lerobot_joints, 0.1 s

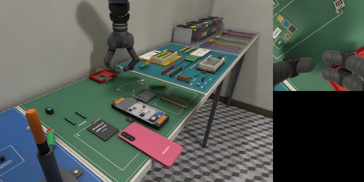R joints 118 8 -122 68 -75 34 68, 935 -27 40, 1 -1 -100, 20 98 0, 10, tips 0 -17 158, 15 16 160, -15 16 160. Torso joints 461. Base. Camera 246 230 349, 79 -38 -49, -43 -90 1
{"j1.pos": 117.6, "j2.pos": 8.3, "j3.pos": -122.1, "j4.pos": 68.2, "j5.pos": -74.6, "j6.pos": 34.3, "j7.pos": 68.4, "grip.pos": 7, "thumb_x.pos": 0.0, "thumb_y.pos": -16.7, "thumb_z.pos": 158.3, "index_x.pos": 15.2, "index_y.pos": 15.6, "index_z.pos": 159.7, "middle_x.pos": -15.2, "middle_y.pos": 16.0, "middle_z.pos": 159.7, "t1.pos": 461.1, "forward.pos": 0.0, "left.pos": 0.0, "turn_left.pos": 0.0}

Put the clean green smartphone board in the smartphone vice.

{"j1.pos": 118.2, "j2.pos": 13.9, "j3.pos": -119.8, "j4.pos": 75.4, "j5.pos": -75.6, "j6.pos": 31.7, "j7.pos": 88.8, "grip.pos": 6, "thumb_x.pos": 0.0, "thumb_y.pos": -16.8, "thumb_z.pos": 158.3, "index_x.pos": 15.2, "index_y.pos": 15.8, "index_z.pos": 160.0, "middle_x.pos": -15.2, "middle_y.pos": 15.8, "middle_z.pos": 160.0, "t1.pos": 461.6, "forward.pos": 0.0, "left.pos": 0.0, "turn_left.pos": 0.0}
